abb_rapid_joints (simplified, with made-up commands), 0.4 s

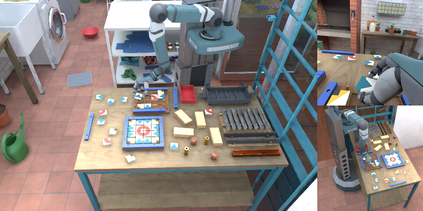R joints 87 71 122 -71 46, 121 -477 68, 46 -43 -78, -53 -83 15, 22, tips 15 21 124, 15 71 125, 7 43 65. Torso joints 818. Base. Camera 1234 -684 1067, -69 21 -70, 29 96 0
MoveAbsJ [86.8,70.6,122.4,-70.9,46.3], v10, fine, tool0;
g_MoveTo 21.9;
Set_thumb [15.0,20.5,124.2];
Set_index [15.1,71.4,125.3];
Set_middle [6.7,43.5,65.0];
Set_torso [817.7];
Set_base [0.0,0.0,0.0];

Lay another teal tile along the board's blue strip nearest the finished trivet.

MoveAbsJ [75.9,74.0,128.5,-81.8,40.1], v300, fine, tool0;
g_MoveTo 7.4;
Set_thumb [15.4,26.7,123.4];
Set_index [15.3,64.9,124.3];
Set_middle [6.6,43.5,65.8];
